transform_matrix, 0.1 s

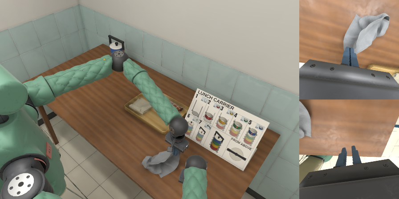R 667 -367 887, 0 0 -100, 59 -80 0, 17. L 710 -166 900, 0 1 -100, -37 93 1, 2. Base. Camera 275 -745 1931, 33 66 -68, 89 -45 -1
right matrix: 0.805 0.594 0.000 0.667 0.594 -0.805 0.003 -0.367 0.001 -0.003 -1.000 0.887; gripper: 0.017
left matrix: -0.929 -0.370 -0.003 0.710 -0.370 0.929 0.005 -0.166 0.001 0.006 -1.000 0.900; gripper: 0.002
base: 0.000 0.000 0.000

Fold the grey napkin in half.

right matrix: 0.805 0.594 0.000 0.668 0.594 -0.805 0.003 -0.366 0.002 -0.003 -1.000 0.887
left matrix: -0.929 -0.370 -0.001 0.734 -0.370 0.929 0.005 -0.158 -0.001 0.005 -1.000 0.898; gripper: 0.004
